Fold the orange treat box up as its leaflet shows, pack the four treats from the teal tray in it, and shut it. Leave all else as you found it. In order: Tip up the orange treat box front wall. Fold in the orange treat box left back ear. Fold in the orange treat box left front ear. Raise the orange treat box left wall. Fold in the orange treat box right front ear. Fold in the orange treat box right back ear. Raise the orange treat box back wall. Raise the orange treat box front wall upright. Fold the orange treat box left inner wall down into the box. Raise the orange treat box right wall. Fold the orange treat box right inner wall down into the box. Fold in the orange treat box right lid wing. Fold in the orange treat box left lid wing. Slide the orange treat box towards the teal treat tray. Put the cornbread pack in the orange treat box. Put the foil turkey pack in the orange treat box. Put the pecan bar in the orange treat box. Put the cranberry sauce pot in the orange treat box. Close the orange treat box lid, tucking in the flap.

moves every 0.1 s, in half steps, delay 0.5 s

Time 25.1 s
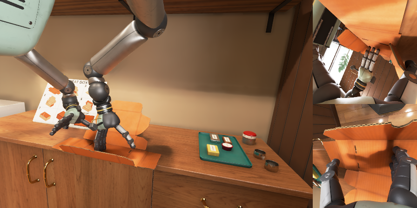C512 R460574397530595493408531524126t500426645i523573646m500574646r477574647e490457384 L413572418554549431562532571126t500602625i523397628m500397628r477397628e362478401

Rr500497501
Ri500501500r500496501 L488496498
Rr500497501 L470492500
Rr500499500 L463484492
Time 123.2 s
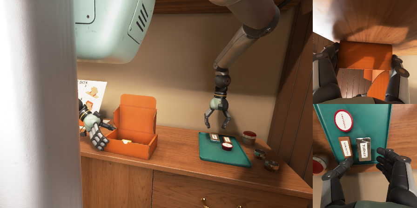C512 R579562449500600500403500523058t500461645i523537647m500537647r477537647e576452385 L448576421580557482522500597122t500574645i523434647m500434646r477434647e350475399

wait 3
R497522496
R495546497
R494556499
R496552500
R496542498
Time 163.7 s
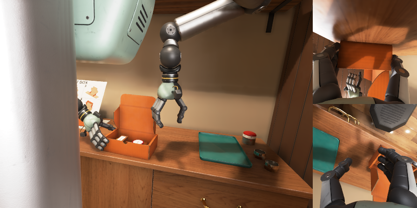C512 R513539397511599505409512461070t500456645i523544647m500543646r477544647e567429390 L448576421580557481522500597122t500575645i523435647m500435647r477435647e350475399

R507472625502446501500t500488500i500510500m500510500r500511500e513496489
R509478620500454500500t500488499i500507500m500510500r500508500
R506482600501464498500i500507500m500507500r500506500
R483490570503478499500t500495500
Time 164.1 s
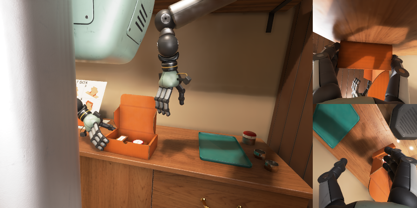C512 R516528413517597519438526426099t500441645i523558647m500558647r477558647e566421388 L448576421580557482522500597122t500575645i523435647m500435647r477435647e350475399

R456496545t500498500
R422498532502498501500
R394498530e407500553
R382500519e396500552
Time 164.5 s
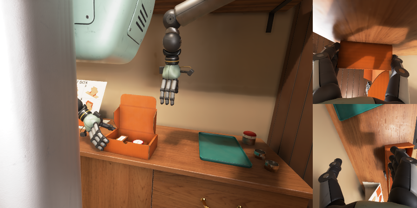C512 R517523439509597524469525408126t500427645i523570647m500572647r477571647e566421388 L448576421580557481522500597122t500575645i523435647m500435647r477435647e350475399

R390498503e407504539
R420500476
R452502450500500500500
R469504425
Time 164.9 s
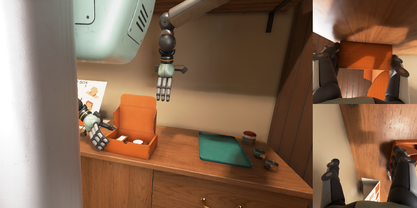C512 R505522450507597525475526407126t500424645i523574647m500574647r477574647e552421397 L448576421580557482522500597122t500575645i523435647m500435647r477435647e350475399

R476512408
R477524402497500501500
R478538409495500502500e484516510
R480552417492500503500m500501499r500501499
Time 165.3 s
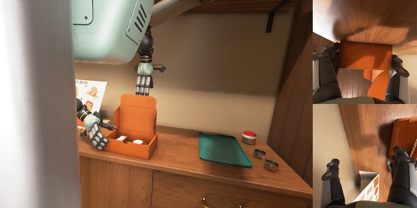C512 R484522449507597525475526407126t500424645i523574647m500574647r477574647e539421402 L448576421580557481522500597122t500575645i523435647m500435647r477435647e350476399

R482566423489500503500i500501499r500502499
R484576431490500502500i500502499m500502499
R487582439493500501500
R488586449500500500500
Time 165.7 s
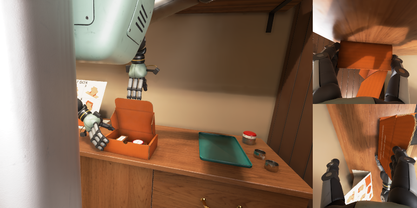C512 R478526430507597524475525407126t500424645i523573647m500573647r477573647e536423404 L448576421580557481523500597122t500575645i523435647m500435647r477435647e350475399

R490584459507500499500r500503499e460562513
R495574470510500498500e459552510
R500562487513500498500e466548505 Le504502502
R501552494513500498500
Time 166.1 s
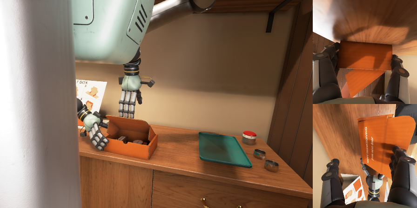C512 R474541414506598518475519405126t500424645i523574647m500573647r477573647e531434407 L448576421580557481523500597122t500575645i523435647m500435647r477435647e350475399

R500544496508500497500i500499500
R502540496505500498500
R504532500
R508516511503500499500m500498501r500499500
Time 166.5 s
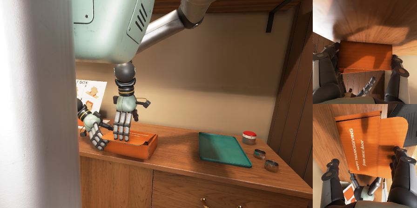C512 R472559407507597523475524406126t500424645i523574646m500574646r477575646e522447409 L448576421580557481523500597122t500575645i523435647m500435647r477435647e350475399

R509502521497500501500i500497502m500496502r500497501
R510482528489500503500i500495503r500495502 Lt500475507i500520503r500510502
R509470530484500505500m500493503
R510464532487500504500i500493503m500492503r500493503
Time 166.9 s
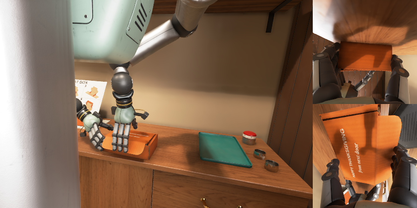C512 R471566406507597525475526407126t500424645i523576645m500576645r477577645e520452409 L447576421580557482523499597122t500574645i523435647m500435647r477436647e350475399

R511464535i500492503m500492503r500492503
R511468540509500500500m500492503r500492503
R513476540521500495500i500494503m500493503r500493503
R512480538529502492500i500495502
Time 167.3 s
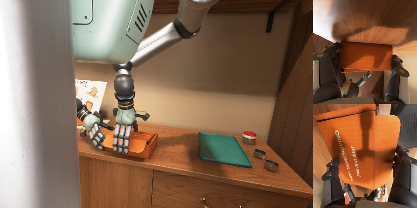C512 R472566409506598517475518405126t500424645i523578645m500578645r477579644e527450409 L448576422580557483521500598122t500576645i523436647m500436647r477436647e350475399

R509482530531502492500e469488504
R508486520526500493500e469488504 Li500517502m500514502
R504490509518500496500i500499500
R501494494505500498500m500498501r500498501
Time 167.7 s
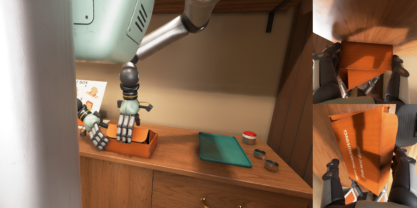C512 R474560416505598517475517405126t500424645i523574647m500574647r477574646e529445408 L448576422580557483521501598123t500576644i523436647m500436647r477436647e349475399

R497496476496500500500i500501500m500499500r500499500
R493492458489500503500 Lt500472508
R489488444484500505500i500502499m500501500
R487476443485500503500i500502499m500501500r500501500 Lt500471508
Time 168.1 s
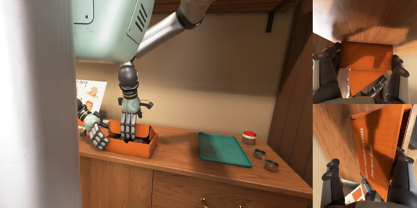C512 R476557422510593535476536410126t500424645i523571648m500571648r477572648e523443409 L448576422580557483521500598123t500576644i523436647m500436647r477436647e350475399

R488466449487500502500m500502499r500502499
R492454469487500504500m500502499r500502499
R498448490487500504500r500502499
R503458506487500504500
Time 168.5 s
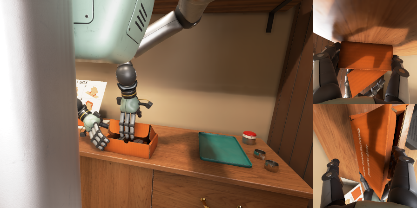C512 R474556415509595531476532408126t500424645i523572648m500571648r477571647e524442409 L448576421580557482521501598123t500576644i523436647m500436647r477436647e350475399

R507474513487500504500r500501500e531480492 Lt500470507i500518503
R504486509
R502496501497500501500
Lt500473507
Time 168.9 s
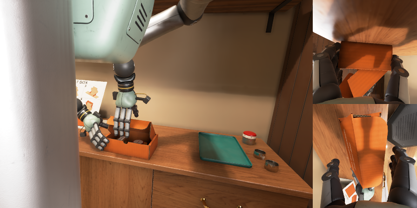C512 R472547407506598521475522406126t500424645i523574647m500573647r477573647e527437408 L448576421580557482522500598122t500576645i523436647m500436647r477435647e350475399

hold
hold
hold
hold
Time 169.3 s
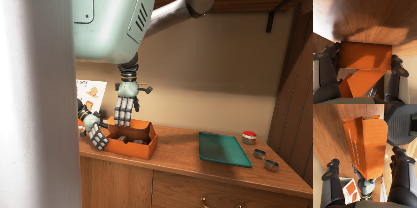C512 R472543409504599514474514404126t500424645i523574647m500574647r477574646e531434407 L448576421580557482522500598122t500575645i523435647m500435647r477435647e350475399

R504498497
hold
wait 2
R501498498497500501500t500504500i500497500m500497500r500496500
R501496498495500502500t500507500i500493500m500493500r500493500
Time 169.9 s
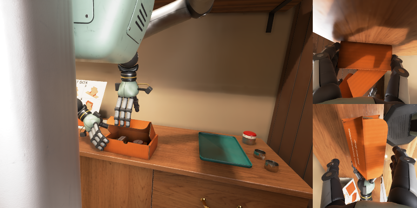C512 R472543409504599513474514404126t500424645i523574647m500574647r477574647e532434407 L448576421580557482522500598122t500575645i523435647m500435647r477435647e350475399

R503494499492500503500t500510500i500491500m500491500r500491500
R504492500489500503500t500510500i500490500m500490500r500490500
R506494501487502504500t500509500i500490500m500490500r500490500
R506496501487502504500t500508500i500490500m500490500r500489500
R504500502490500502500t500506499i500490499m500490499r500489499
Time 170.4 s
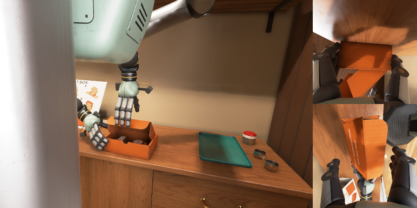C512 R473542409503599511474512404124t500428645i523570647m500570647r477570647e533434407 L448576421580557482522500598122t500575645i523435647m500435647r477435647e350475399

R500506500t500506499i500490499m500490499r500489499
R499508497t500507500i500490500m500489500r500489500
R500510496t500508500i500489500m500489500r500489500
R499520488t500509500i500495500m500495500r500494500
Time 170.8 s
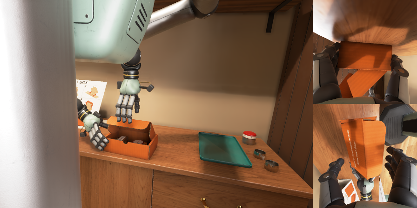C512 R473542409501600502473502404100t500439646i523557647m500557647r477557647e537434406 L448576421580557482522500598122t500575645i523435647m500435647r477435647e350475399

R499530481t500509500i500495500m500495500r500495500
R498536483t500510500i500497500
R500540491t500501500
R503538506504500500500t500509499i500492499m500492499r500492499
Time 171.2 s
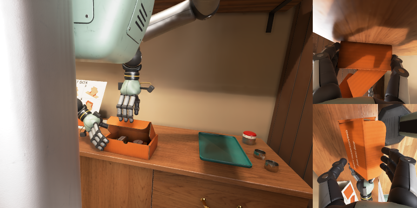C512 R473543410501600500474500404080t500446645i523545647m500544647r477543646e536435406 L448576421580557482522500598122t500575645i523435647m500435647r477435647e350475399

R508534520507500499500t500517498i500488499m500487499r500486499
R509532523510500498500t500512498i500491499m500491499r500490499
R507532517511500497500t500498501i500504501m500504501r500504501
R503530499516500495500i500507501m500507501r500507501e476516508
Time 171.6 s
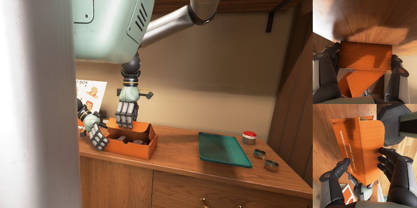C512 R473551407501600500474500404067t500455645i523540647m500540647r477540646e535441407 L448576421580557482522500598122t500575645i523435647m500435647r477435647e350475399

R500526487521502495500t500490502i500507501m500507501r500507501e469512508
R499514484514500498500t500493501i500503500m500503500r500503500
R499506488t500495500
R501506489500500500500t500499499i500501499m500501499r500501499
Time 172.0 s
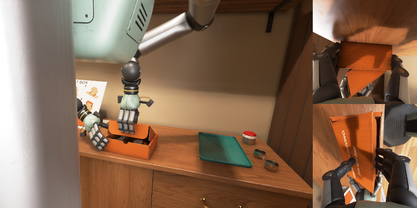C512 R474558411503600506474507404051t500466643i523535646m500535646r477535646e533446408 L448576421580557482522500598122t500575645i523435647m500435647r477435647e350475399

R499506488t500507499i500497499m500498499r500498499
R498504487496500500500m500497500r500497500
R498502486493500501500t500508500
R496494478489500503500t500508499i500497500m500498500r500497500 Lt500472507
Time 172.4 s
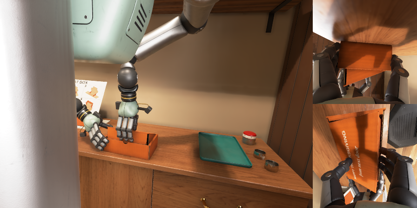C512 R473562409505599516474517405067t500457645i523542647m500542647r477542647e528447409 L448576421580557482522500598122t500575645i523435647m500435647r477435647e350475399

R494490468484500505500t500509499m500497500
R493490469487500504500t500500501i500500501m500499500r500499500
R494492477491500504500
R497496485r500501500
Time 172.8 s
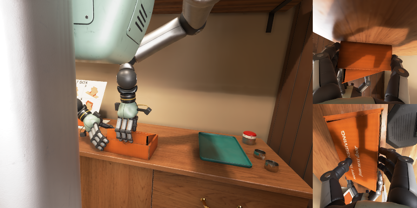C512 R473562407505599515474515405064t500458645i523540646m500540647r477540647e528448409 L448576421580557481522500597122t500575645i523435647m500435647r477434647e350475399

hold
Rt500501499
R501498498500500500500t500502499 L501498498500500500500
Rt500503499
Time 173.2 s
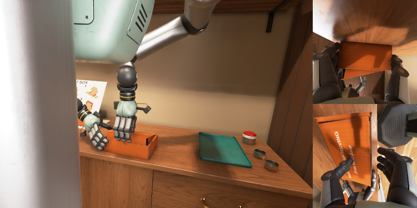C512 R471561402502600507473507404062t500459645i523539647m500538647r477538646e530448408 L448576421580557481523500597122t500575645i523435647m500435647r477434647e350475399

hold
Rt500503500
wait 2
R502500496
R502502496499500502500
L501500498
